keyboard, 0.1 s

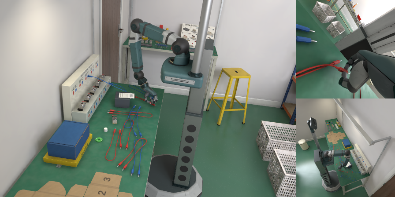R 99 998 1794, -5 97 -24, 98 0 -22, 2, tips 18 33 106, 19 57 108, 6 44 66. Base. Camera 1824, 4 47 88, 100 -8 0

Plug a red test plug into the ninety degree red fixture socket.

> f7 x2
